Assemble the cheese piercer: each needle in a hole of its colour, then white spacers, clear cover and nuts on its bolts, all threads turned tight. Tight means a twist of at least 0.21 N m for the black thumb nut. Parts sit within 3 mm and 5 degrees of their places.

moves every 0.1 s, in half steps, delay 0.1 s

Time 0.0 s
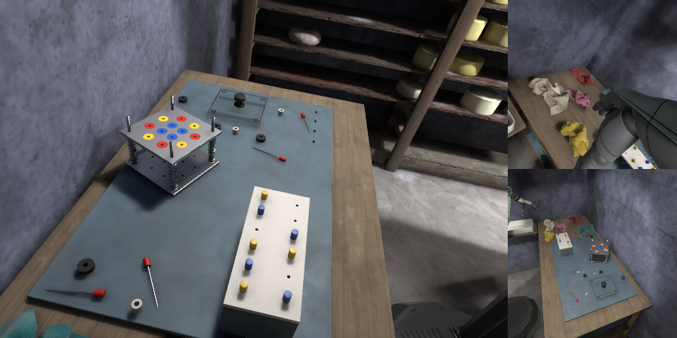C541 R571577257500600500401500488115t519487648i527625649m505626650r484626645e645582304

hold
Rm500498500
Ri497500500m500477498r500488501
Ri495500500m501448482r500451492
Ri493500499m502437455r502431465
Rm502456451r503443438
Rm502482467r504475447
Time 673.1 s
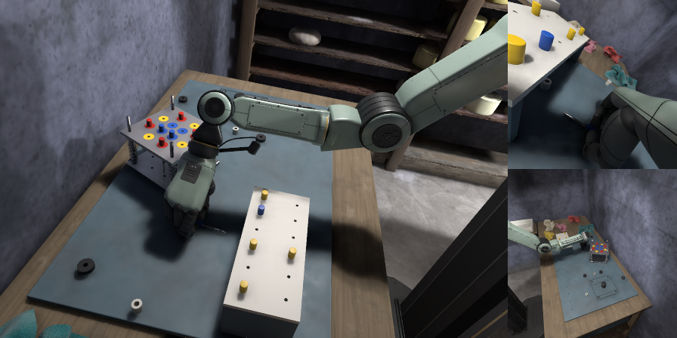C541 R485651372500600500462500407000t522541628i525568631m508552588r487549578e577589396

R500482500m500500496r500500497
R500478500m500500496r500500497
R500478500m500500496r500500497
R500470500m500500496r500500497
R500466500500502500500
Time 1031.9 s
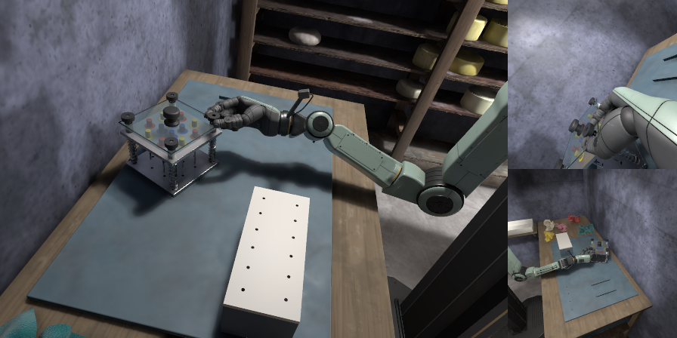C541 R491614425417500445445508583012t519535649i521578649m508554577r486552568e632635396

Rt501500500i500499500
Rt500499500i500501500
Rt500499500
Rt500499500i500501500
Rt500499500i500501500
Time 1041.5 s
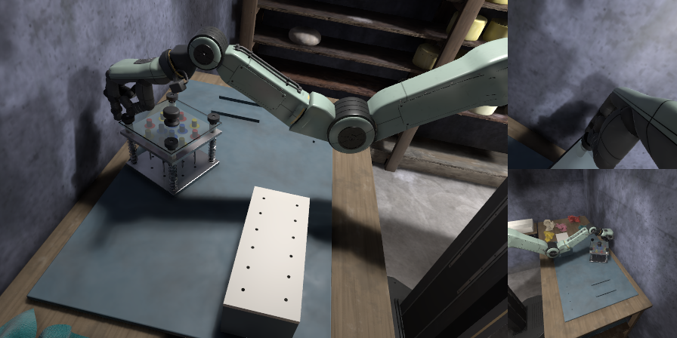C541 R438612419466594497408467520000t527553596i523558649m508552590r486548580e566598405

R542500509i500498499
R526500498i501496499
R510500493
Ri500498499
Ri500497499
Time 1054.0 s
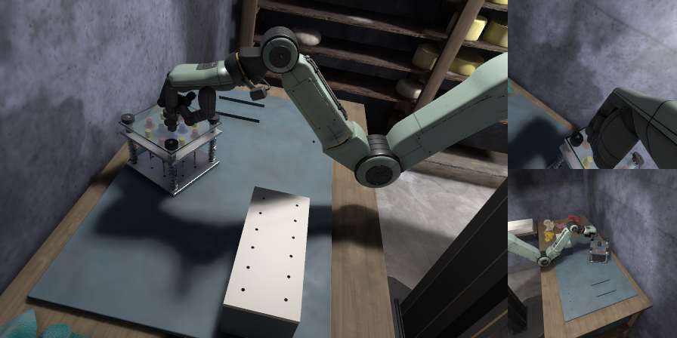C541 R472604402466594494406466511000t527553596i523558649m508552590r486548580e585617399

R544500572500510497500
R543508563502510499500
R534514545500508500500
R524516525
R513510510502502499500
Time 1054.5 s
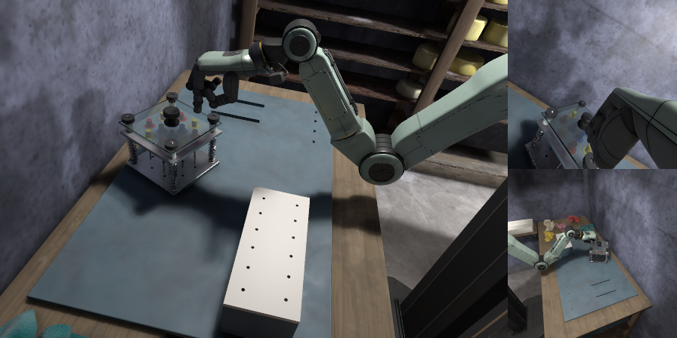C541 R483604420465594496408467520000t527553596i523558649m508552590r486548580e592620405

hold
hold
hold
hold
R500518500
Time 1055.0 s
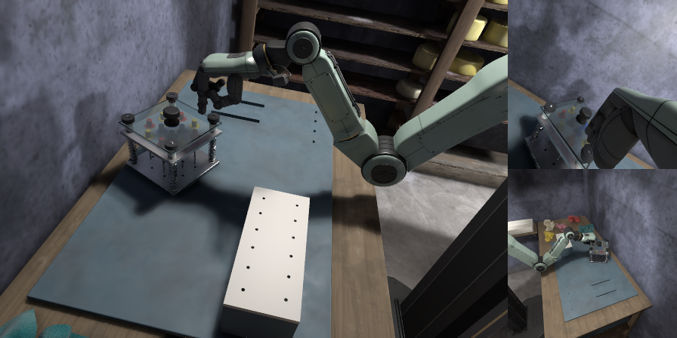C541 R485606422466594497408467521000t527553596i523558649m508552590r486548580e593621405

R500534503
R500532520
R502518539
R517510540
R533504528
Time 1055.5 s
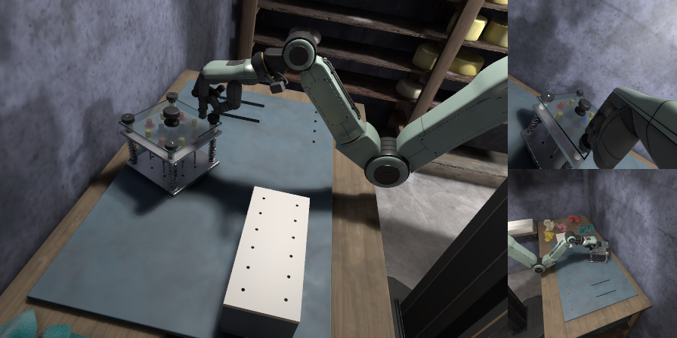C541 R485612427466594497408467521000t527553596i523558649m508552590r486548580e596623406

R544500509
R546498491
R535498474i501496499
R519498458
R494500452i501494498
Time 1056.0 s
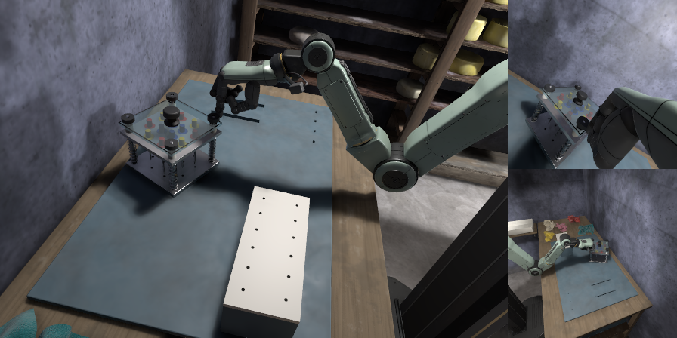C541 R496612428466594498408467522000t527553596i523560650m508552590r486548580e604626406

R470500453
R454500475
R451500504i500502501
R462500529i499504502
R478498541i499506502
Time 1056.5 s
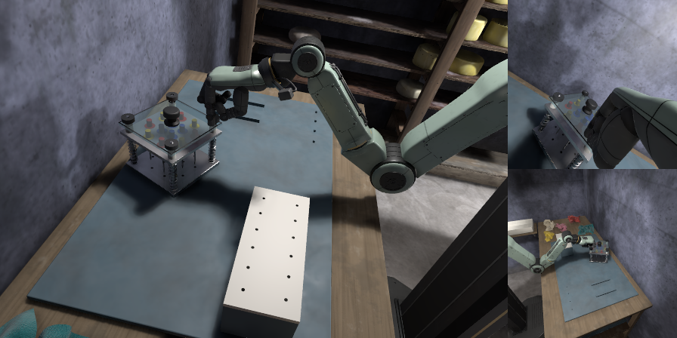C541 R487612421466594497408467520000t527552597i524552647m508552590r486548580e599625404

R500500547i499506502
R523498540i499504501
R540498520
R545498496
R536500475
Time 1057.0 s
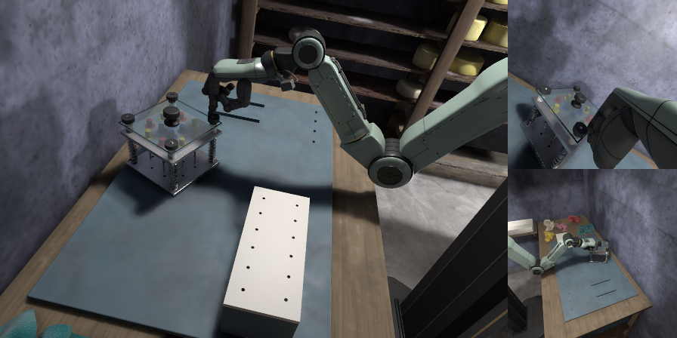C541 R491612430466594497408467521000t527553597i523560650m508552590r486548580e600624407

R522500463
R499500456
R477500452
R456500468i499504501
R448500494
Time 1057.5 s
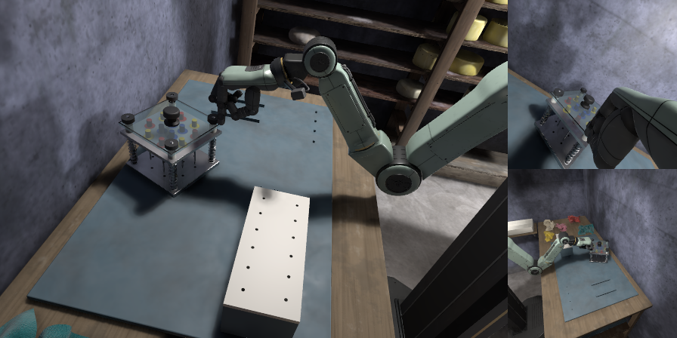C541 R494612421466594497408467521000t527551597i524553647m508552590r486548580e604627404

R454500525i499505502
R470500540i499505502
R495500546i499505502
R517498540i499503501
R533498520i500501500
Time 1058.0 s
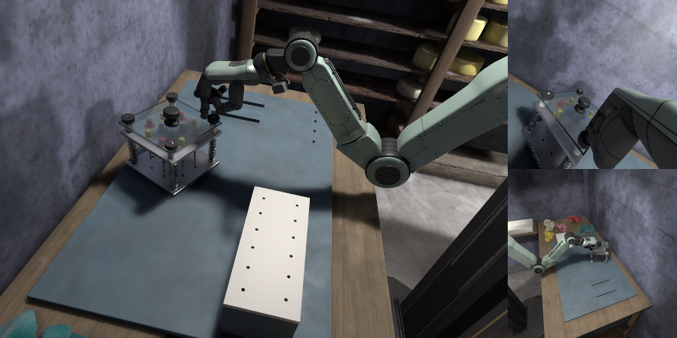C541 R487612428466594497408467521000t527553597i523559650m508552590r486548580e597623406

R538498504i500499500
R526500498
Ri501493498
hold
Ri501495499
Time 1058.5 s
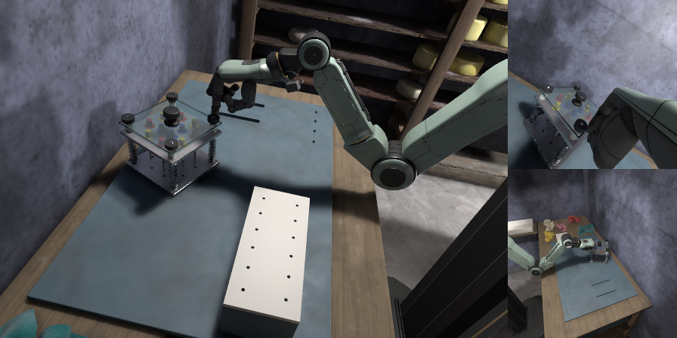C541 R493612430466594497408467521000t527553596i522562650m508552590r486548580e602625407

Ri501495498
Ri501495498
R506500488
R518500474i500499500
R514500462
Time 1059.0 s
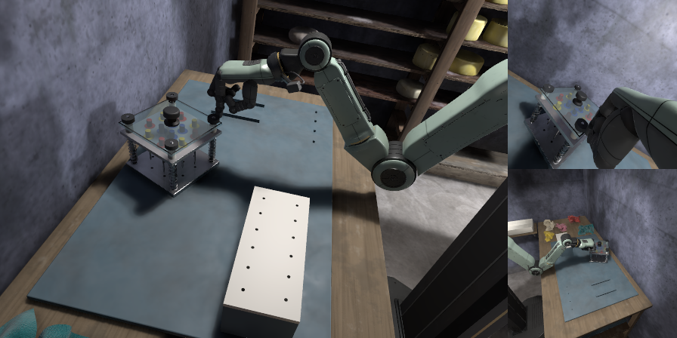C541 R494612429466594498408467521000t527552597i523556648m508552590r486548580e602626407

R496500451
R472500459i500501500
R454500479i500502501
R452500506i500502501
R459500528
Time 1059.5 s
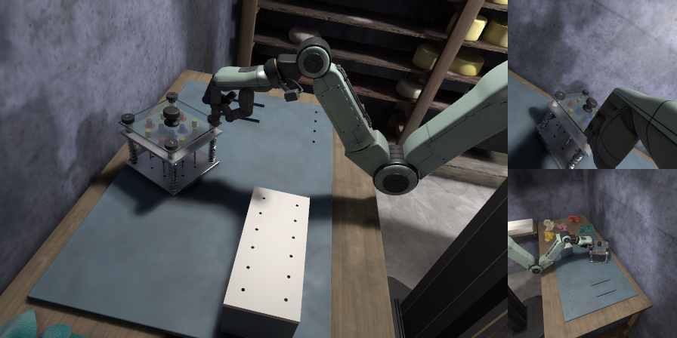C541 R490612420466594497408467520000t527551597i524553647m508552590r486548580e601626403

R477500540i499504501
R499500548i498506502
R508498537i499502501
hold
hold
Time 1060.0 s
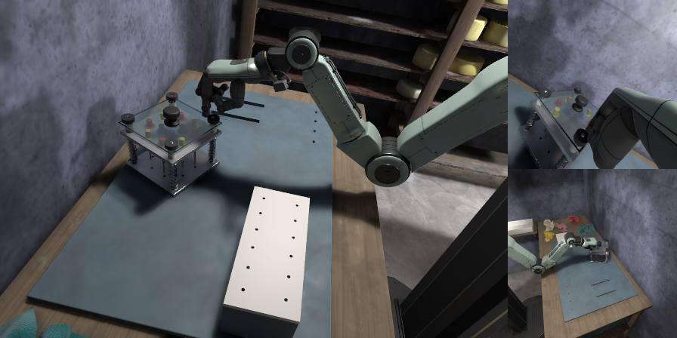C541 R487612429466594497408467521000t527553596i523559649m508552590r486548580e598623407

Ri500499500
hold
hold
R498496507
R494490509
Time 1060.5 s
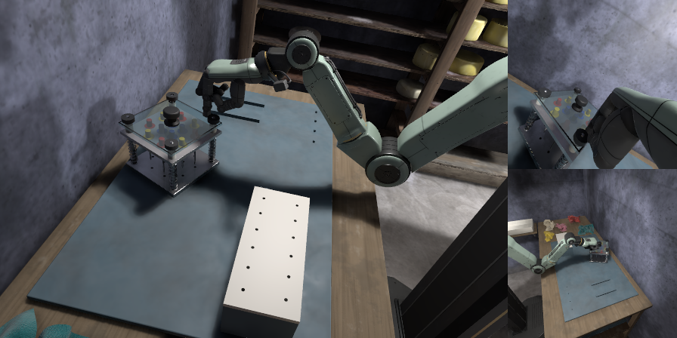C541 R487612429466594497408467521000t527553596i523557649m508552590r486548580e598623407

R495476506
R497464502
R498472501
hold
hold
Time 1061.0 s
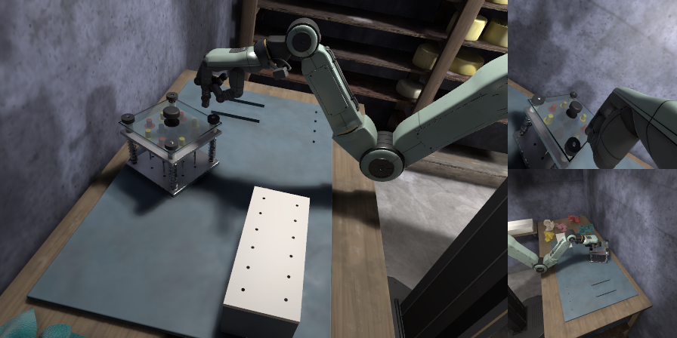C541 R486606430466594497408467521000t527553596i523557649m508552590r486548580e594621409

R500500500
R498500501
R483496510500504500500
R462492523500506500500
R439488536500508500500
R422488546500512500500
R414488549500512500500
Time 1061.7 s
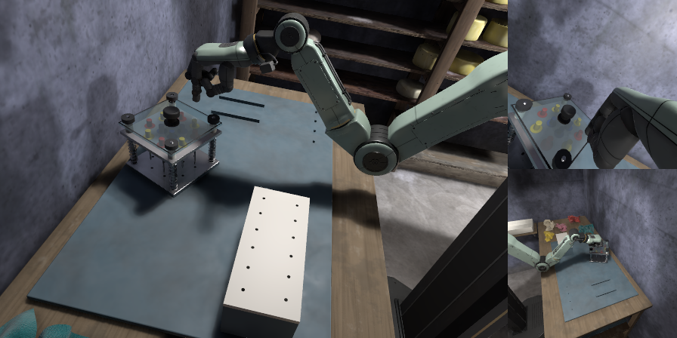C541 R478605435466594498409467524000t527553597i523557649m508552590r486548580e588616411

R414490549501512502500
R428496544501512502500
R448504534501510502500
R474512519502508503500
R495516506501506504500
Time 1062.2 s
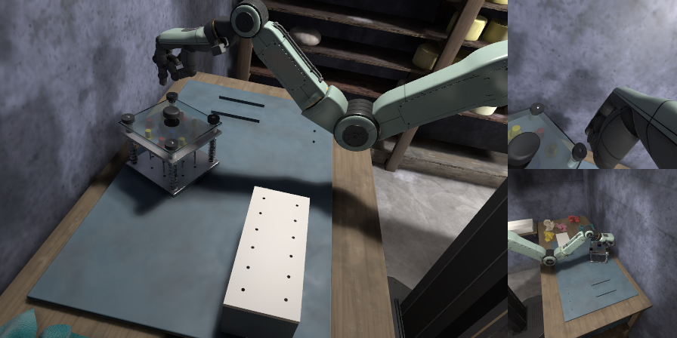C541 R457603447467594502411469534000t527553597i523557649m508552590r486548580e574604416

R504512499
R502504499
hold
hold
R503516500
